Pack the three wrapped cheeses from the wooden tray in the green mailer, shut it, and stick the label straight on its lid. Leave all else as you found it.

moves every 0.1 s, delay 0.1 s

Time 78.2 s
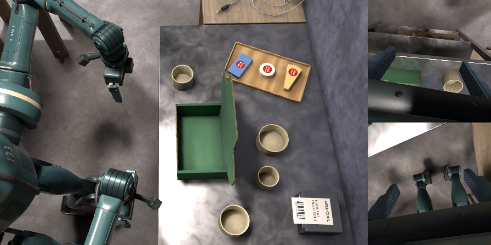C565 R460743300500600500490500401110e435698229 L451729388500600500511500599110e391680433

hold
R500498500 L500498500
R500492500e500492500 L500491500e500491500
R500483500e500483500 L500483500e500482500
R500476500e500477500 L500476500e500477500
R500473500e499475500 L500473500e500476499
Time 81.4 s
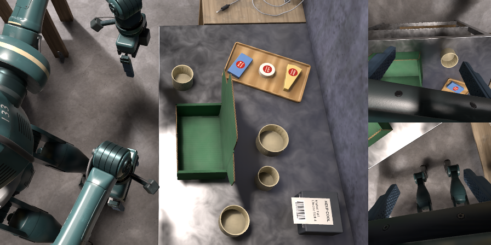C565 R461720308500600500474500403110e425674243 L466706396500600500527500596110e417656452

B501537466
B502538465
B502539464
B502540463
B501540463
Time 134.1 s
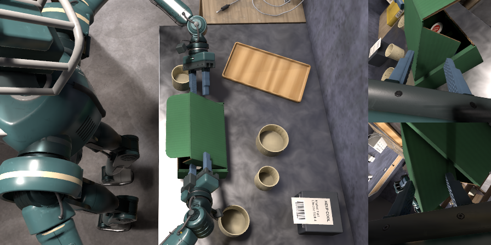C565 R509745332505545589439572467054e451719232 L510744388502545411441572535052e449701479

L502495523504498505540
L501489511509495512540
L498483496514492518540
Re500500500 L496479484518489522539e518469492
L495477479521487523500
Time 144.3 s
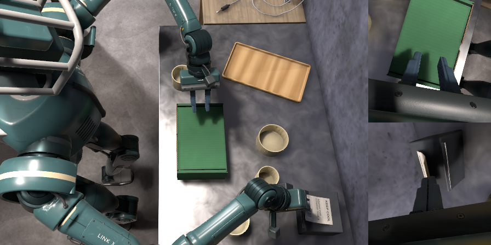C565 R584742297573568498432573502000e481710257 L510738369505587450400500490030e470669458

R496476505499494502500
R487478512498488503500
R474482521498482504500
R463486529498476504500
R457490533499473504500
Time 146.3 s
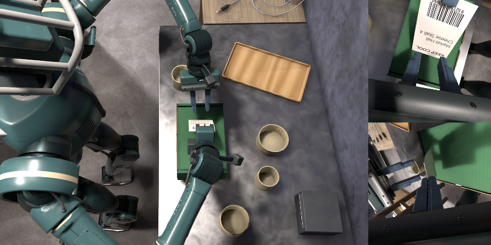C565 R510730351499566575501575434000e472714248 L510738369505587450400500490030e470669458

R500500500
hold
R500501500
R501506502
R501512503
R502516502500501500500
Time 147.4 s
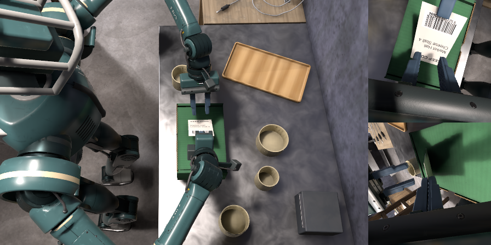C565 R511740349499563578500578437000e467720245 L510742367505587450400500491030e473671456

R500516491504500500500 L500521491
R500517493504500500500 L500519493
R500515495504500500500 L500515495500500499500
R500512497504500500500 L500513497e505500492
R500507499 L500511498e504501494
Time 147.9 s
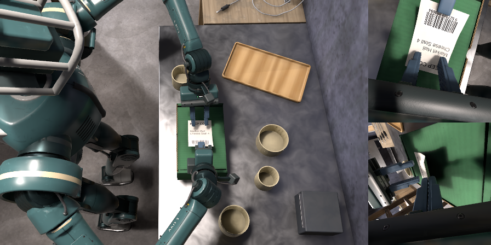C565 R511748345499556583500583444000e462725243 L510752363505587450400500492030e477674451

L500509499
R500500500 L500506500
hold
hold
R500497499500500500516
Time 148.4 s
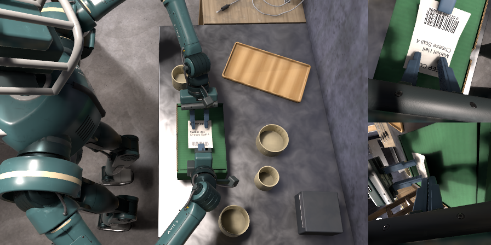C565 R511749345500555583501583445000e461725243 L510755363505586450400501492030e477675451

R500493497
R500489490 L500504500501500501500
R501487483
R501486479
R500484477500500501540 L500503500
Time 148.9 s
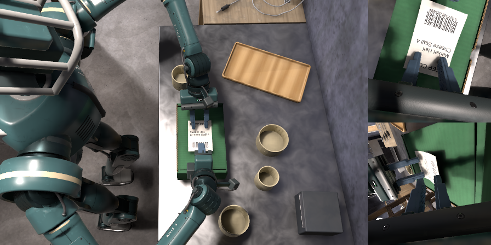C565 R511745340500555583500583445016e459722239 L510755363505587450400501491029e477674451

R500481471500500501540e488484484 L500498500
R501477465500500500540e485481482 L500493497
R500476462500499500536 L500491487
R499476464 L499493477
R500481471500500500500 L500499477
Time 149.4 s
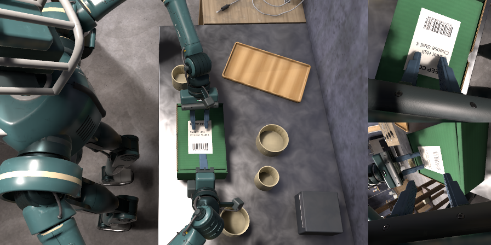C565 R511733323499555583500583445056e451713230 L510752359504587451400500492030e479673447

R500486479 L500505483
R500493489 L500510492
L500510498
L500507500
L500503500
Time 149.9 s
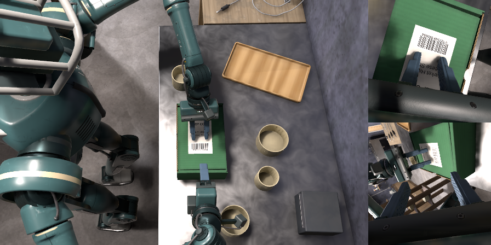C565 R511728315500555583500583445070e449711229 L510755353505587451400500491029e482674443

L500498500
L500492497
L500489487
L500491477
L500499477
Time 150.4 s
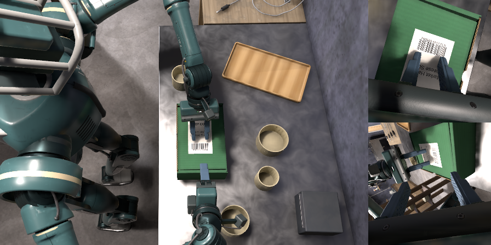C565 R511728315499555583500583445070e449711229 L510752350504587451400500492030e483672439

L500506483
L500511492
L500512498
L500508500
L499503501
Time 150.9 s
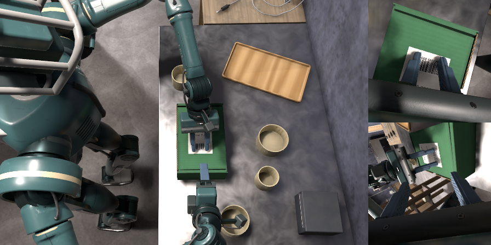C565 R511728315499555583500583445070e449711229 L510755344505587451400501492029e485673434

L500493502
L500482506500500501540e494489507
L500472516500500500500
L499470527
L500468535
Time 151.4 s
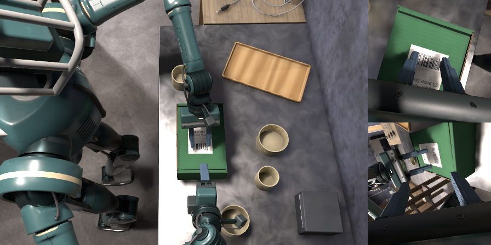C565 R511729315499555583500583445070e449711229 L510746348505587451400500491047e481668441

L500467538
L499468537
L499471533
L500478527
L501484519
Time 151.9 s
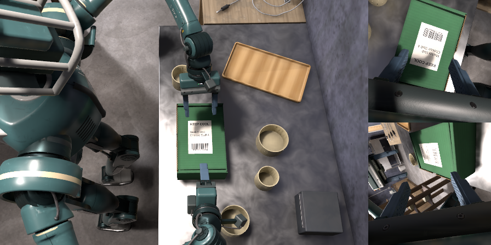C565 R511728315499555583500583445070e449711229 L510730367505587451400500491070e469666458

L500491510
hold
hold
hold
hold
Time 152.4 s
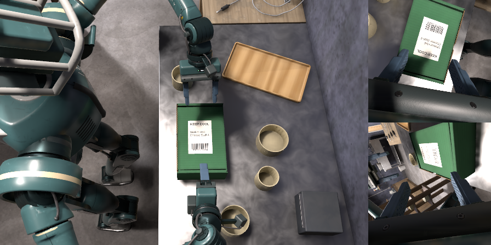C565 R511728315499555583500583445070e449711229 L510727370504587451400500492070e467666460

hold
hold
hold
hold
hold
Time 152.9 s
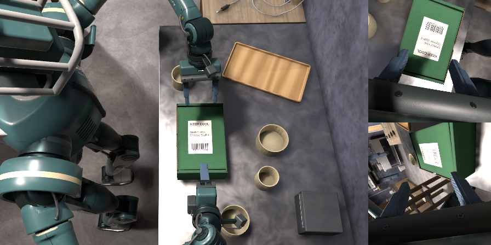C565 R511728315499555583500583445070e449711229 L510727370504587451400500492070e467666460

done
